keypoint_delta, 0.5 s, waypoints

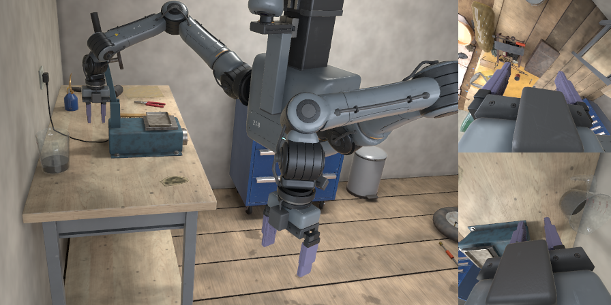R -447 621 1520, -3 100 -1, -94 -3 -33, 39. L 155 540 692, 0 100 0, -59 0 81, 94. Base. Camera 837, 3 43 90, 100 -8 0

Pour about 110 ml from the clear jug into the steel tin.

R419520501493502494491498502 L500500500500500500500500500 B500500500
